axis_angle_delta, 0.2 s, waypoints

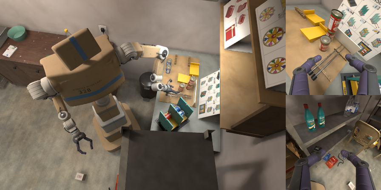R 333 -250 990, 85 11 -52, 17 -98 6, 40, tips 0 -29 146, 0 28 147. L 210 602 972, 14 76 -64, 94 10 33, 64, tips 0 41 146, 0 -40 146. Base. Camera 699 33 2306, -39 20 -90, 48 88 -1

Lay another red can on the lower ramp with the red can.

right position: 0.0 0.0 0.0; rotation: 0.87 -0.48 -0.15 0.1; gripper: 4.0; thumb: 0.0 0.1 0.0; index: 0.0 0.1 -0.1
left position: -1.1 1.9 -0.7; rotation: 0.57 0.49 0.66 9.9; gripper: 6.4; thumb: 0.0 0.0 0.0; index: 0.0 0.1 0.0
base: 0.0 0.0 0.0
